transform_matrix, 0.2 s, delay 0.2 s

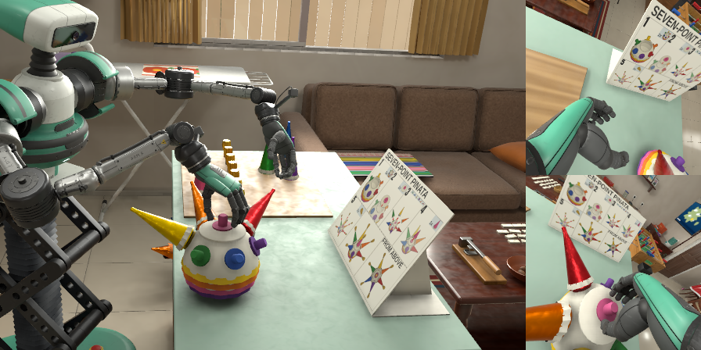R 598 -139 190, 0 0 -100, 99 14 0, 44, tips 15 17 124, 21 76 125, 4 77 126, -13 76 121, -28 79 109. L 645 206 206, 12 -88 -45, -58 -43 69, 66, tips 15 -6 124, 21 -87 125, 4 -87 125, -13 -88 122, -27 -88 109. Base. Camera 977 -1318 801, -22 90 -37, 96 27 7
right matrix: -0.141 0.990 0.002 0.598 0.990 0.141 -0.002 -0.139 -0.002 0.002 -1.000 0.190; gripper: 0.044; thumb: 0.015 0.017 0.124; index: 0.021 0.076 0.125; middle: 0.004 0.077 0.126; ring: -0.013 0.076 0.121; little: -0.028 0.079 0.109
left matrix: 0.808 -0.578 0.117 0.645 -0.181 -0.432 -0.884 0.206 0.561 0.693 -0.454 0.206; gripper: 0.066; thumb: 0.015 -0.006 0.124; index: 0.021 -0.087 0.125; middle: 0.004 -0.087 0.125; ring: -0.013 -0.088 0.122; little: -0.027 -0.088 0.109
base: 0.000 0.000 0.000

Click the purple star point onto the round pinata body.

right matrix: -0.008 1.000 -0.007 0.598 1.000 0.008 0.001 -0.139 0.001 -0.007 -1.000 0.190; ring: -0.012 0.077 0.121; little: -0.029 0.078 0.109
left matrix: 0.704 -0.703 0.099 0.631 -0.395 -0.503 -0.768 0.323 0.590 0.502 -0.632 0.211; gripper: 0.067; thumb: 0.015 -0.006 0.125; middle: 0.004 -0.088 0.125; little: -0.027 -0.090 0.109
